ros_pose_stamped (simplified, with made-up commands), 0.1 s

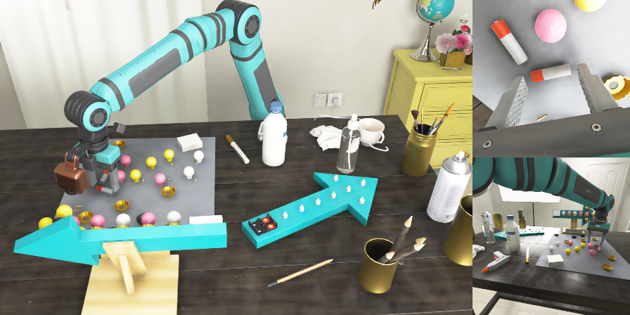R 774 -281 36, 0 0 -100, 3 100 0, 60. Camera 1551 369 834, -75 -27 -60, -33 94 0
pose: {position: {x: 0.7737, y: -0.2813, z: 0.0360}, orientation: {x: 0.017, y: 1.000, z: 0.000, w: 0.001}}
gripper: {position: 0.0600}

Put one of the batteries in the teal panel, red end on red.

pose: {position: {x: 0.7736, y: -0.2813, z: 0.0251}, orientation: {x: 0.017, y: 1.000, z: 0.000, w: 0.001}}
